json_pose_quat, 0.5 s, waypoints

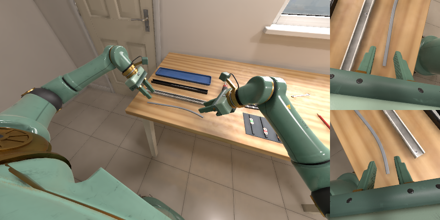R 570 42 863, 11 62 -78, 98 -18 0, 38. L 533 304 863, 17 -57 -81, -96 -27 -2, 38. Camera 199 38 1226, 57 31 -76, 48 -88 0
{"right": {"position": [0.570, 0.042, 0.863], "rotation": [0.215, -0.723, -0.605, -0.256], "gripper": 0.038}, "left": {"position": [0.533, 0.304, 0.863], "rotation": [0.183, 0.755, -0.577, 0.252], "gripper": 0.038}}

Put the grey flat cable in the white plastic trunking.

{"right": {"position": [0.567, 0.046, 0.838], "rotation": [0.217, -0.720, -0.608, -0.255], "gripper": 0.031}, "left": {"position": [0.527, 0.304, 0.839], "rotation": [0.182, 0.758, -0.573, 0.253], "gripper": 0.031}}
